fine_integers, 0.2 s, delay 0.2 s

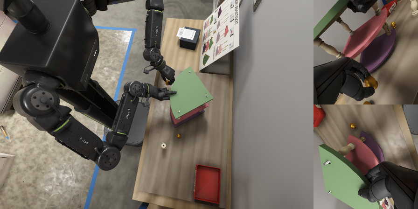R 463 -2 233, 95 31 2, 2 1 -100, 7, tips 12 29 104, 19 49 105, 5 49 105, -9 36 47, -18 35 42. L 410 128 99, -1 0 -100, -93 37 1, 19, tips 13 -24 104, 20 -57 105, 5 -53 105, -9 -36 47, -18 -35 42. Base. Camera 491 -308 941, -14 32 -94, 98 17 -8
46269,-174,23342,-13221,9656,-9815,684,1247,2941,10446,1908,4876,10477,493,4894,10474,-853,3573,4677,-1817,3472,4248,40958,12762,9877,17621,-25967,-76,1874,1297,-2354,10435,1988,-5663,10527,539,-5312,10535,-876,-3591,4671,-1822,-3543,4246,0,0,0

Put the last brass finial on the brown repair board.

46279,-193,23350,-13209,9649,-9810,0,1370,4857,9640,1765,3896,10094,438,4004,10075,-864,3593,4648,-1784,3473,4248,41139,13405,5485,16331,-26883,10,371,1425,-3471,10149,1894,-5020,10388,532,-5019,10439,-895,-3613,4645,-1760,-3453,4332,-5,-3,3
